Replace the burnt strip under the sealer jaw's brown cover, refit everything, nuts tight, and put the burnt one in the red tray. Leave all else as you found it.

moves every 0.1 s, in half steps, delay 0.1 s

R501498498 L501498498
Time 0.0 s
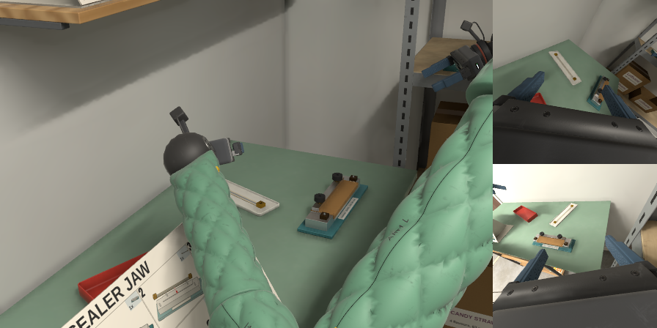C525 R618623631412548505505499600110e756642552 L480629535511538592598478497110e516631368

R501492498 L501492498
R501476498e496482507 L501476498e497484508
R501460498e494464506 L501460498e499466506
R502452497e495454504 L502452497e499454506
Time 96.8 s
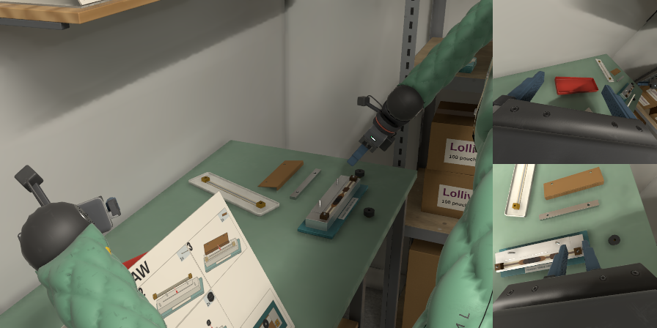C525 R567671615449582526546500589028e685539621 L431619455480538590593478530110e521622310

R500510497
R500526497
R500542497
R502546499
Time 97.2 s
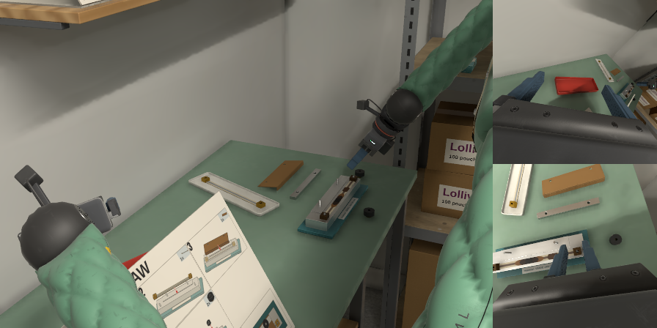C525 R567677615449582526546500589028e683543621 L431619455480538590593478530110e521622310

R502540499
R502524499
R500512497
hold
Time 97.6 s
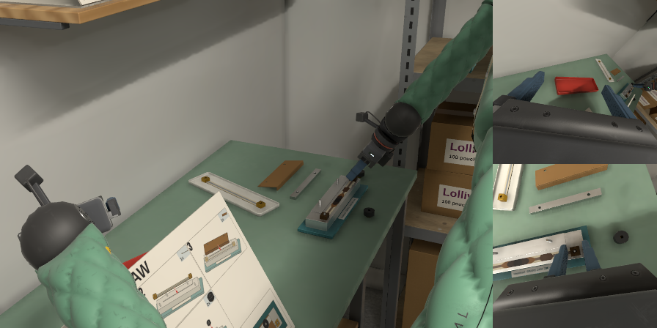C525 R567683615449582526546500589028e681548621 L431619456480538590593478530110e521621310

hold
R502496496503500500481
hold
R500498497500500500500
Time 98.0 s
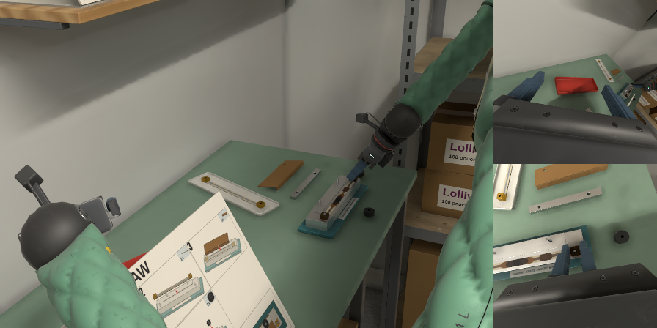C525 R567683615449582527546500589017e681548621 L431619455480538590593478530110e521621310

R502498499
hold
hold
R502474499
R496452495
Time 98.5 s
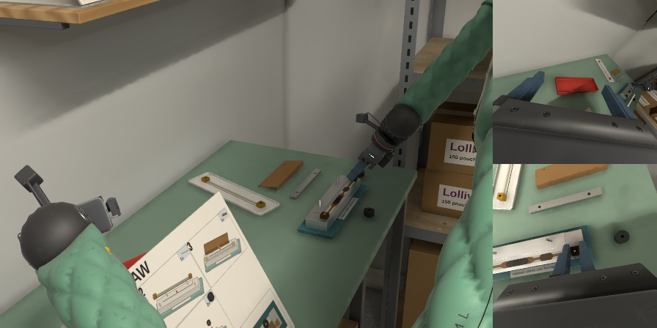C525 R567683615449582526546500589017e681547621 L431619455480538590593478530110e521622310

R470448475500504500500
R439462451500508500500
R417474436500510500500
R414484435500508500500e436562509
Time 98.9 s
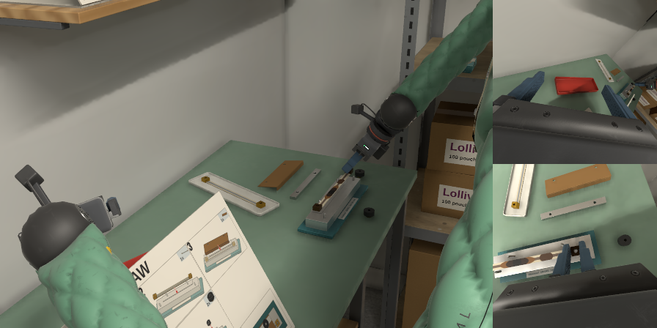C525 R559675609450582528549499587017e677550622 L431618455480538590593478530110e521622310

R413490434500508500500
R413490434498510501500
R413492431498510501500
R414492433500510500500
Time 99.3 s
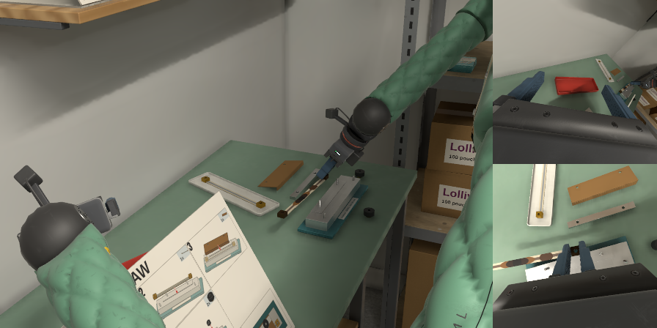C525 R541673596453582531555500583017e663564623 L431619456480538590593478530110e521621310

R414494433500508500500
R413494431500510500500
R414496433500510500500
R414496436498510501500
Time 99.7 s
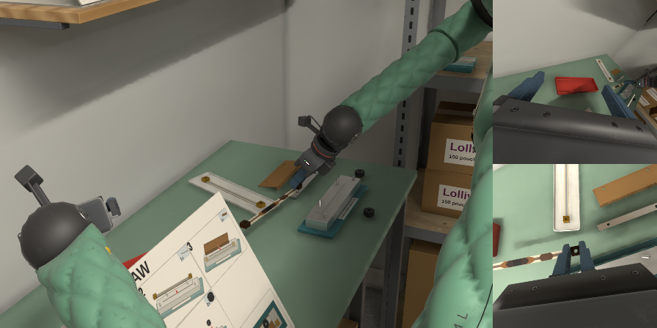C525 R522673582455582535561500580017e645579621 L431619455480538590593478530110e521621310

R413496434498508501500
R415496434501508502500
R414498433501510502500e393560464
R415500434501510502500
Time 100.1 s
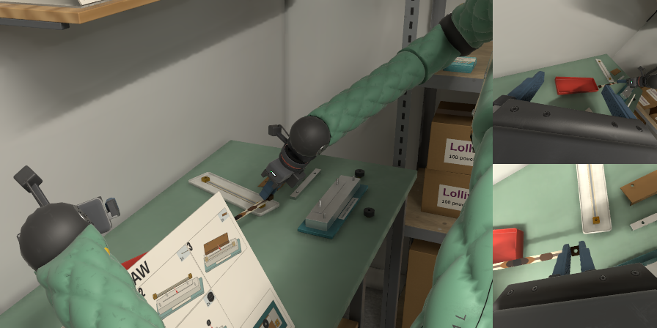C525 R504673569457582537566500575017e625592615 L431619455480538590593478530110e521621310

R414500435500510500500
R415502434500510500500
R414502435500510503500
R414504436500508503500
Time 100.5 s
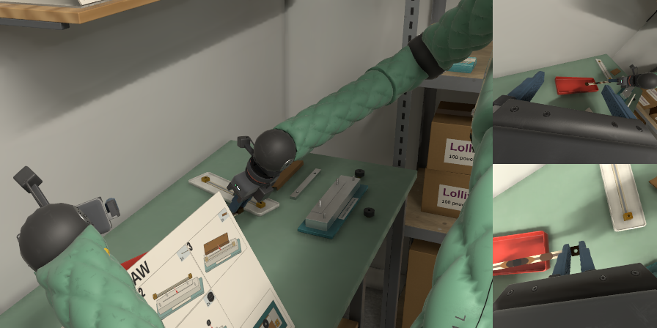C525 R486674556460582541571499570017e605603605 L431619455480538590593478530110e521621310

R418508437500508503500
R423512441500508503500
R443518456501506502500
R465518474500504500500
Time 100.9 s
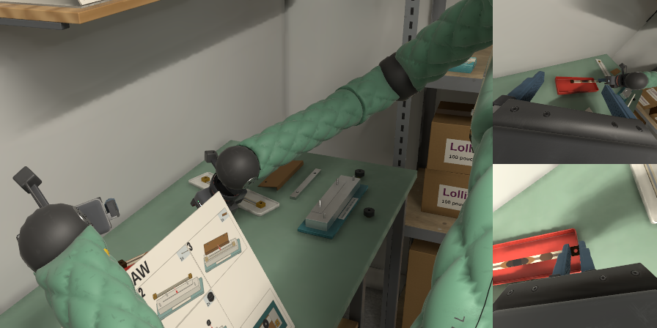C525 R469676543462582543575500566017e588610593 L431619455480538590593478530110e521621310

R484512487
hold
hold
hold
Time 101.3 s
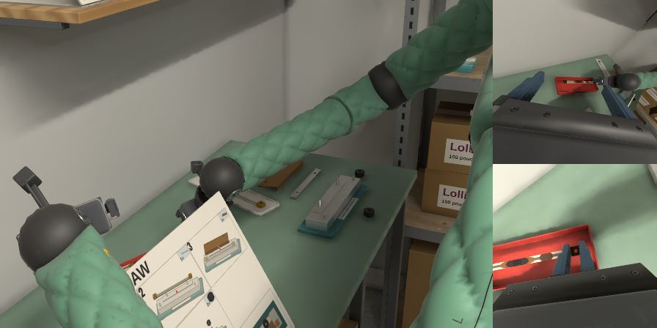C525 R465679541463582544576500565017e586611591 L431619455480538590593478530110e522621310

hold
hold
hold
R501498502
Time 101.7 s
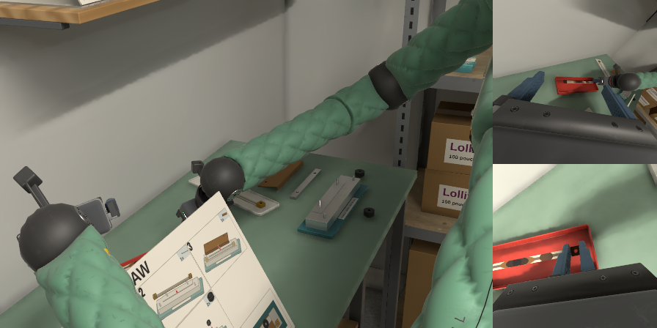C525 R465679541463582544576500565017e585611591 L431619455480538590593478530110e522621310

R502498503
hold
hold
hold
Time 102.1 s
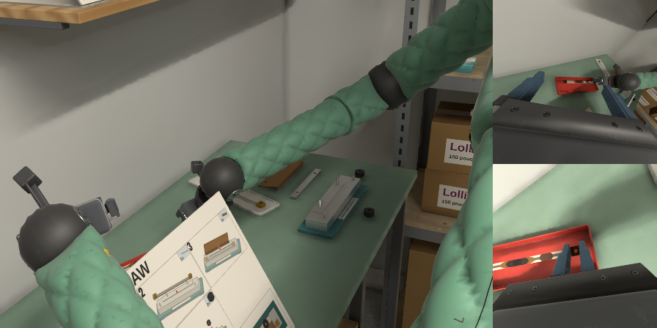C525 R465679541463582544576500565017e586611591 L431619455480538590593478530110e521621310

R502516499
R502536499498502501500
R503546498
R503542500
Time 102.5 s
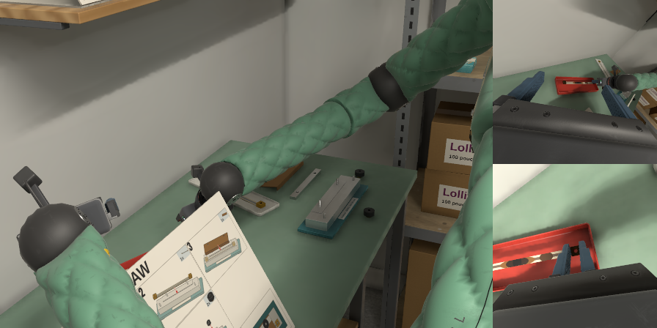C525 R465684541463582544577500564017e586614589 L431619455480538590593478530110e521621310

R503534500
R503522500
hold
R503502500500500500511
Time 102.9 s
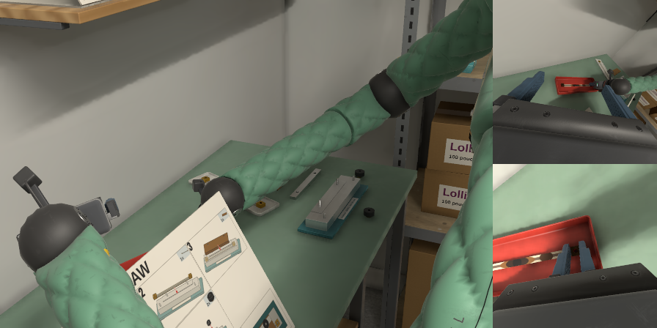C525 R465691541463582544577500564017e586615587 L431619455480538590593478530110e521621310

hold
hold
R503496500
hold
hold
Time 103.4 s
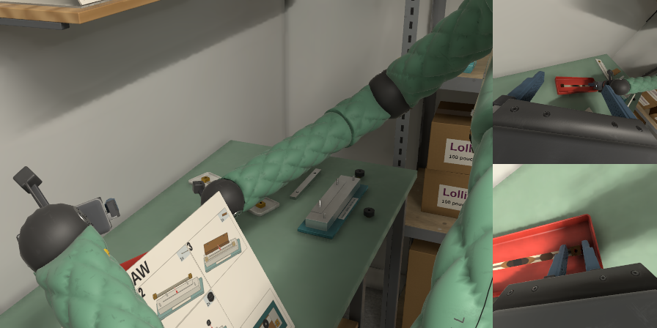C525 R465691541463582544577500564028e586615587 L431619455480538590593478530110e521621310

hold
R503476500501500502503
R502452503500502503500
R502426516487516510500
R502416532474534518500
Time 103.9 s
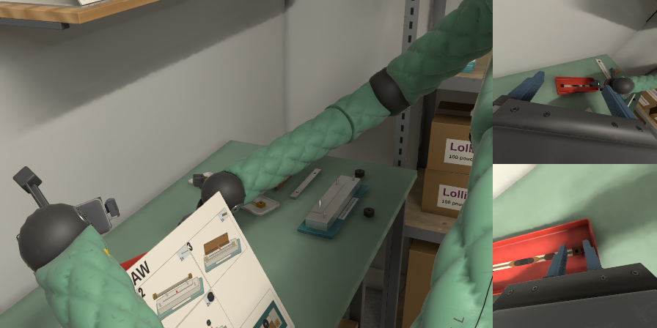C525 R465683542463582543579504561031e587614590 L431619455480538590593478530110e521621310

R504428550463554527500
R503446559453566531500
R503464566448574534500
R503472566446576532500e551526493
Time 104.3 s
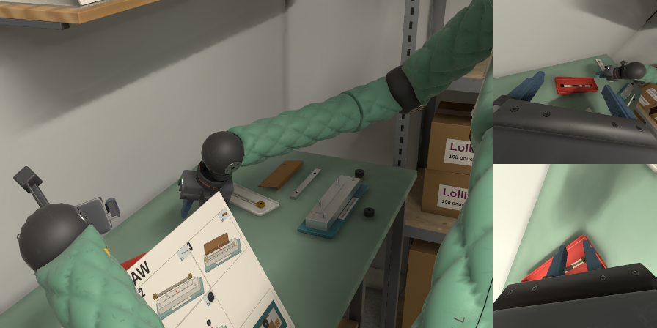C525 R465671553462586533592535515031e599616592 L431619455480538590593478530110e522621310

R503480566447578529500
R502484564447576526500
R502488564446578522500
R502488567445580520500
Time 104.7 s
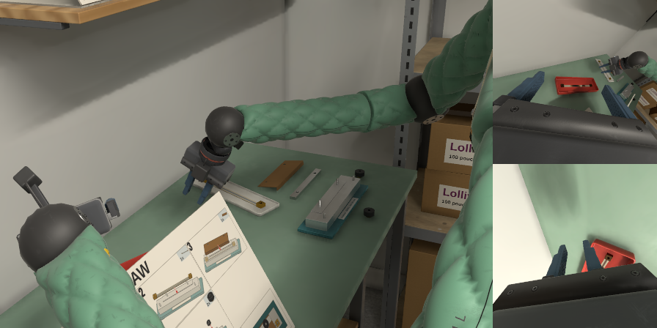C525 R465668566460589520574544449031e609622589 L431619455480538590593478530110e522621310

R502492564445580518500
R503494566447580514500
R502494564445580510500
R502496564445578508500
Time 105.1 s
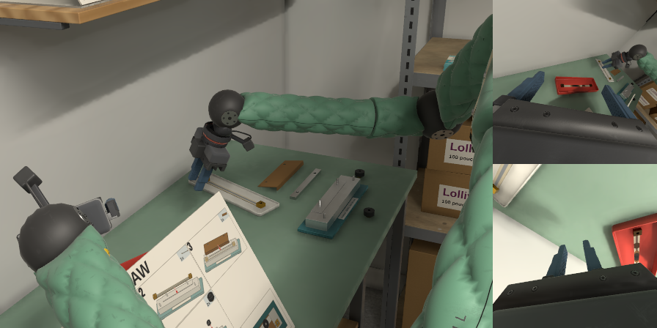C525 R465666580459591507526519405031e614630582 L431619455480538590593478530110e522621310

R503498566445580505500
R503498566446580502500
R504498563444580500500
R504498563443580496500
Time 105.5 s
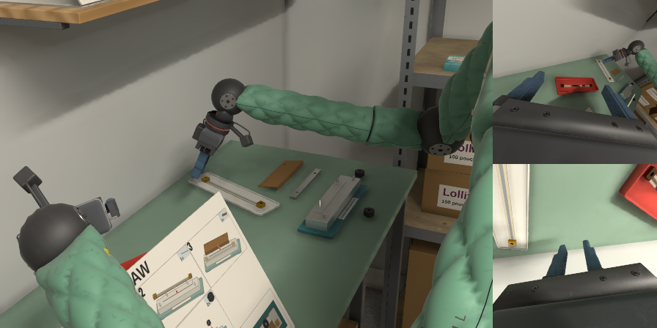C525 R465666593457590494469480407031e612637573 L431619455480538590593478530110e521621310

R503500566443580492500
R502498567444580490500
R504502563445578488500
R504502563444578483500
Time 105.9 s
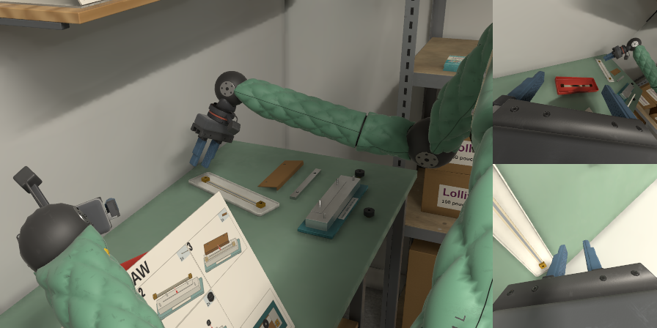C525 R466667607457588481425453454031e603639565 L431619455480538590593478530110e521621310

R502502564442576482500
R502504567443576479500
R502510564445574475500
R502514564445574472500
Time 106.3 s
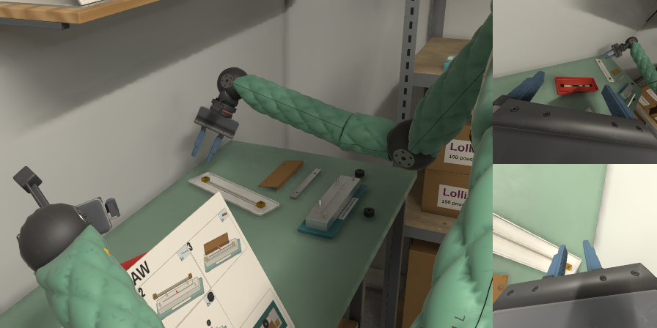C525 R466669621456584469410461520031e591637563 L431619455480538590593478530110e522621310

R504520563444572470500
R504526560447566471500
R503534543461548477500
R504536528478530484500
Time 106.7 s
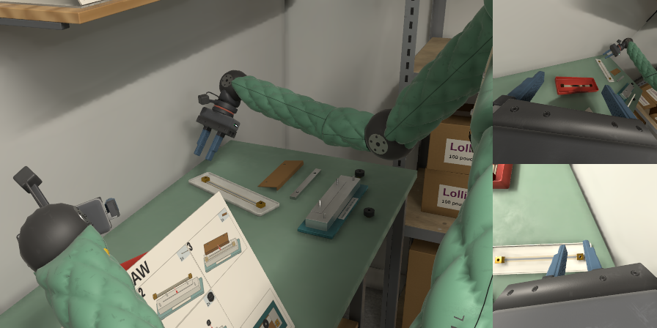C525 R466675632456579458426494567031e580630565 L431619455480538590593478530110e522621309

R504522512491514492500
hold
R503496500
hold
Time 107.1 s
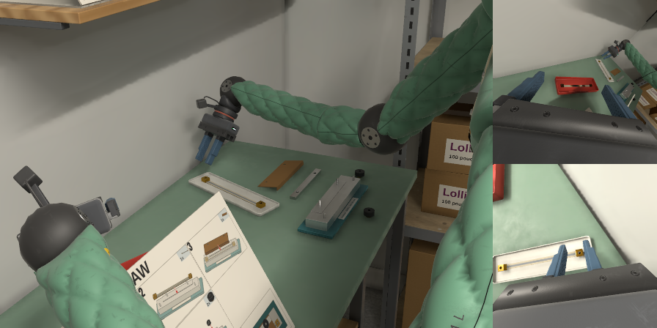C525 R466678634456579457430500572031e578629566 L431619455480538590593478530110e522621309

R501500502500500500496
R500512503
R500526503
R502540503
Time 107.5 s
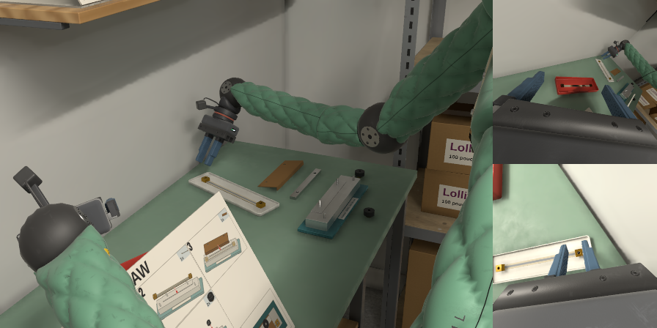C525 R465681634456579457430500572027e577628566 L431619455480538590593478530110e522621309

R501546504501500502500
R501544502
R502536499
R503520500
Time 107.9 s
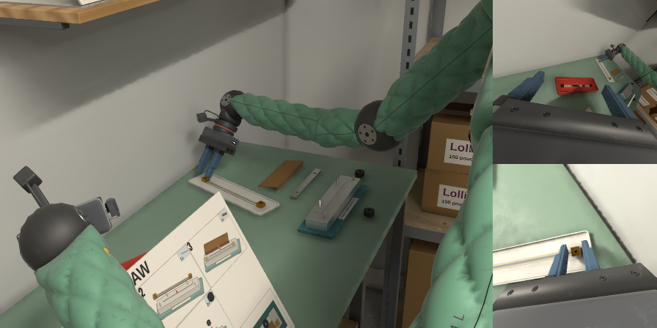C525 R465690634456579457430500572027e576627567 L431619455480538590593478530110e522621309

hold
R503496500
R503496498500500500483
hold
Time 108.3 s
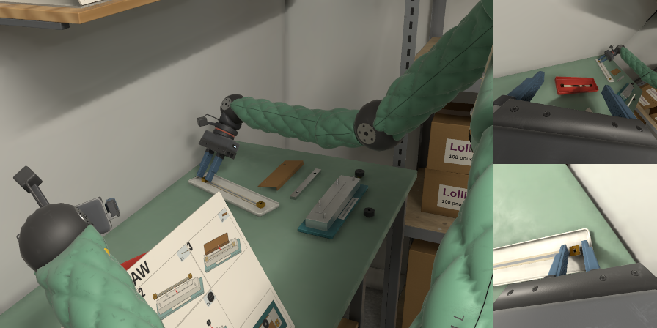C525 R465691634456579457430500572027e576627567 L431619455480538590593478530110e522621309

hold
hold
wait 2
R503468500
R507440499500502500500
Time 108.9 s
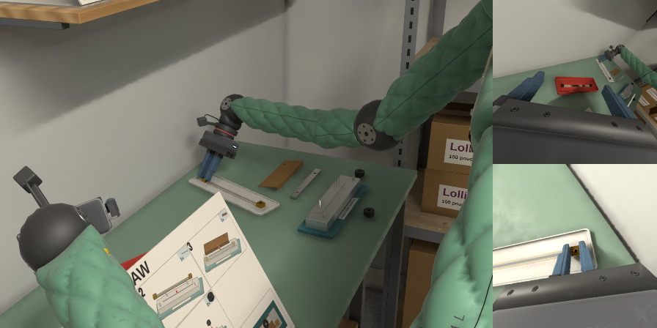C525 R465691634456579457430500572017e576628567 L431619455480538590593478530110e522621309

R532426495502510496500
R563430489502520493500
R585448482502528493500
R596466480502532493500
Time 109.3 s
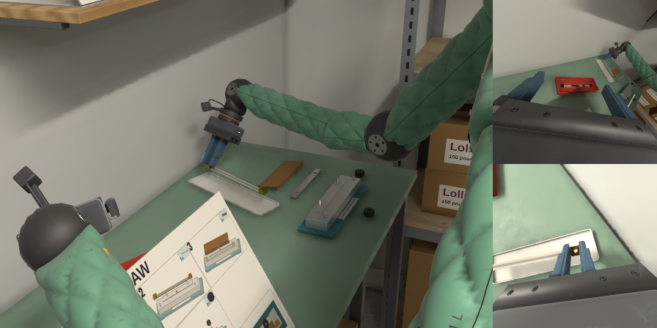C525 R473677633455581464438500578017e588638560 L431619455480538590593478530110e522621309

R599484481501532492500
R599490481501532492500
R598494482502534493500
R599496481502534496500e572540443
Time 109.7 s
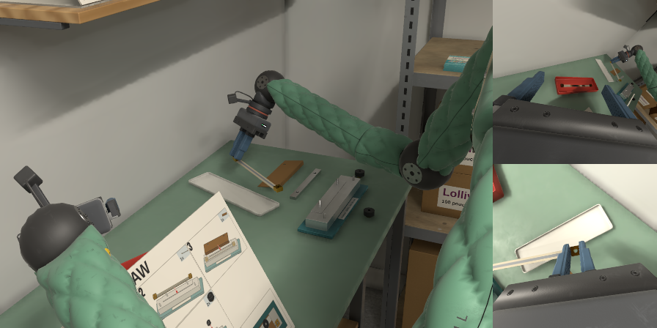C525 R493673629452584477458501591017e605649547 L431619455480538590593478530110e522621310

R600496482502534496500
R600498482502534499500
R598498482502534499500
R601500479503536500500
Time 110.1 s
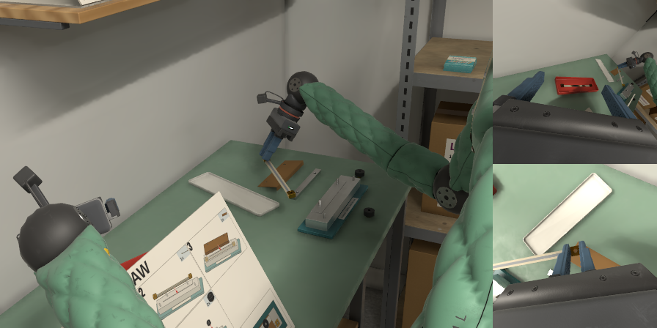C525 R514673625449586491482499598017e620657533 L431619455480538590593478530110e521621310

R598500482501534502500
R599504481500534503500e551520422
R596502483501534504500e545516424
R598504482502534506500e541512417
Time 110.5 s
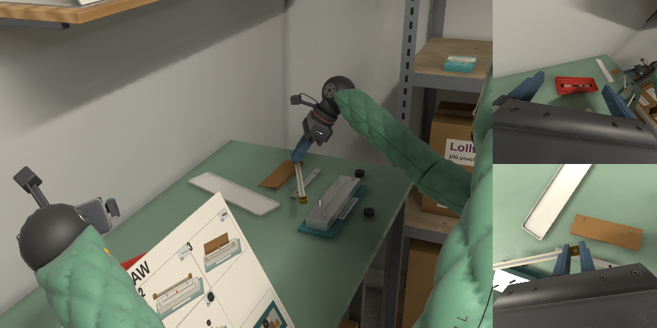C525 R534673621447585505507498600017e632661515 L431619455480538590593478530110e521621310

R599504483501534507500e536508413
R599506483501534507500e530504413
R596512483502532509500e528502412
R590516482500530510500e523500416
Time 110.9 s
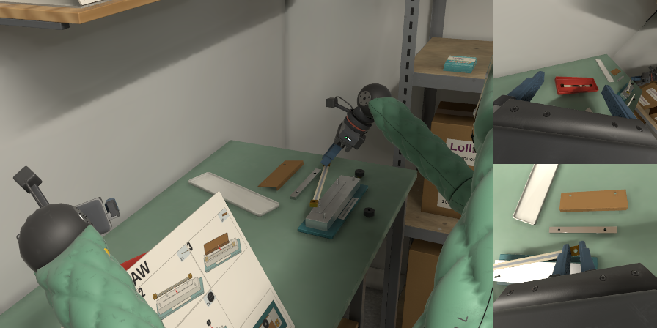C525 R554674617446582520531498595017e639662496 L431619455480538590593478530110e521621310

R571520487501524507500
R548522493501516507500
R526516497
R510506500
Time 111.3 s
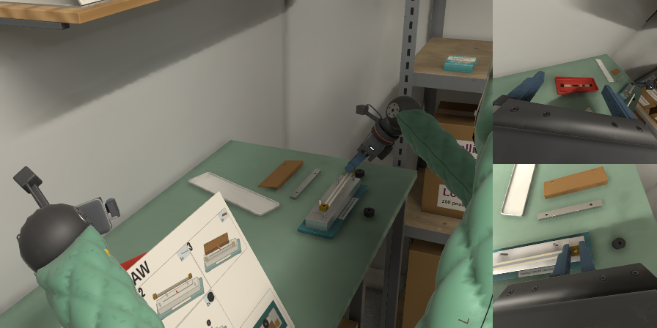C525 R567678615445579528545500589017e642662485 L431619455480538590593478530110e521622310

hold
hold
hold
R503500500
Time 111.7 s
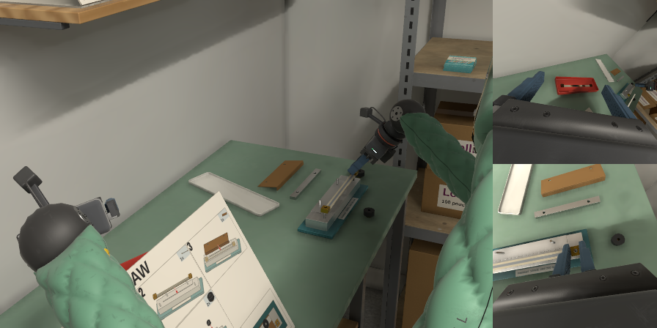C525 R567679615445579528545500589017e642662485 L431619455480538590593478530110e521622310

R500502500499500498500
R500506500
R501506502
R501508502
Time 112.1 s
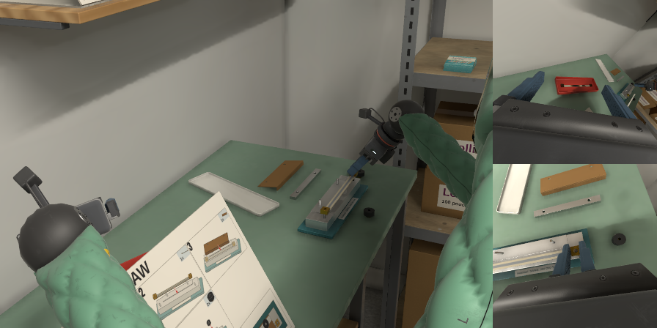C525 R567680615446579528545499589017e642662485 L431619455480538590593478530110e521622310

R503508500
R503508500
R503510500
R501508502
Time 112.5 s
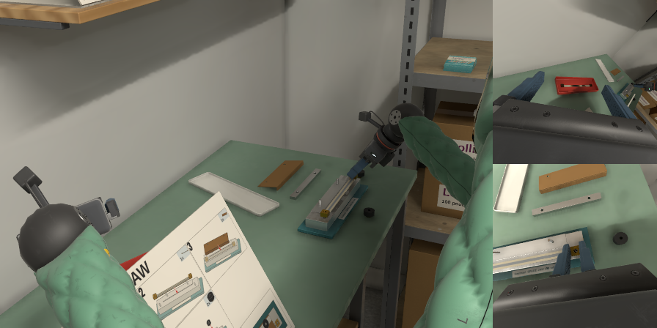C525 R567682615446579528545499589017e642662484 L431619455480538590593478530110e521622310

R503508500
R503504500
hold
hold
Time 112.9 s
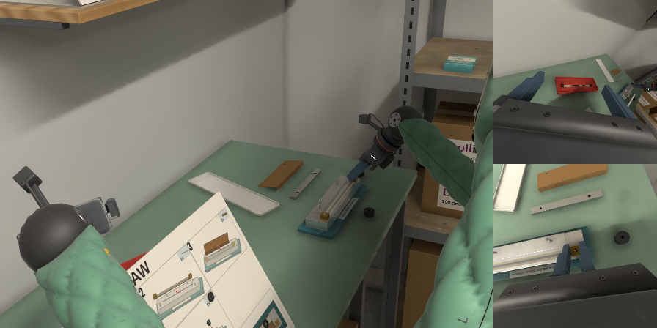C525 R567683615446579528545500589017e642662484 L431619455480538590593478530110e521622310

R501500502500500500511
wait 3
R503498500
hold
hold
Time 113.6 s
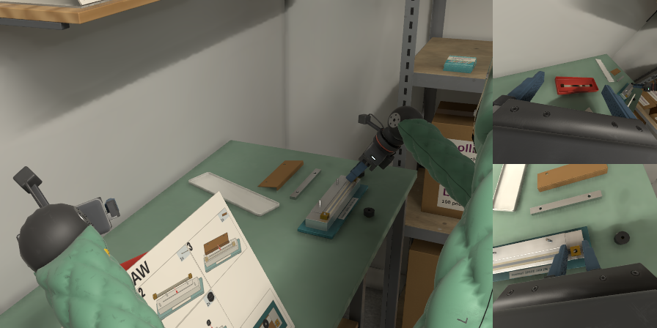C525 R567683615446579528545499589028e642662484 L431619455480538590593478530110e521622310

hold
R503478500500500500540
R501456502502496499540
R492444509517476486538e531500547
R482442516533454471500e565498579
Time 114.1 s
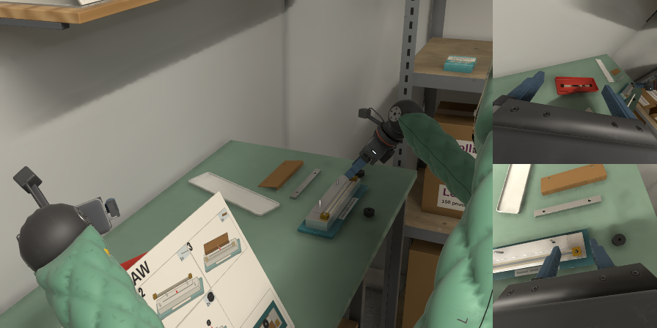C525 R566676615447580528540494592068e644662488 L431619455480538590593478530110e521622310

R477456523543436461500e584492607
R474472523545428457500e587484620
R473484521544426455500e586474629
R472486522544424453500e581464642
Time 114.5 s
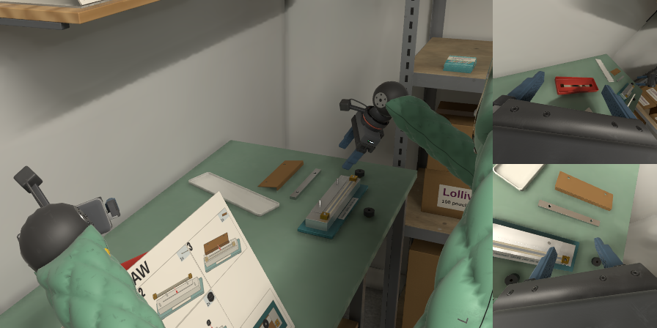C525 R560670620458585531486460590072e663658511 L431619455480538590593478530110e521622310

R470490521539424452500e568454648
R472492519534422453500e556444652
R473492521531420452500e543436655
R473494524530420451500e530428657
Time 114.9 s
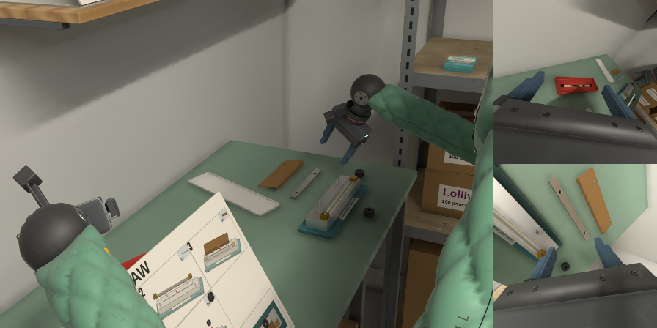C525 R554668624470589535428455553072e676647542 L431619455480538590593478530110e521622310

R472494522527420451500e513422653
R473496521525420450500e498416646
R470494521520418448500e483414643
R472496519518420448500e470414633
